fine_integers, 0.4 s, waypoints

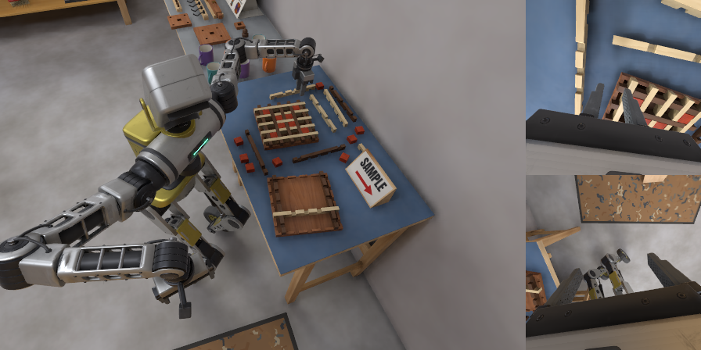R 314 -345 191, 0 0 -100, -50 -86 0, 110. L 197 601 80, 0 -1 -100, 75 -66 0, 32. Base. Camera 548 -437 983, -25 50 -83, 87 49 3
31415,-34488,19131,-30314,8177,63,11000,19669,60077,8029,28596,12869,-51,3229,0,0,0

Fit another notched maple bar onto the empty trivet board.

31419,-34495,19153,-30316,8178,63,11000,16131,66206,6661,28442,13289,-47,3229,-13,2,-3
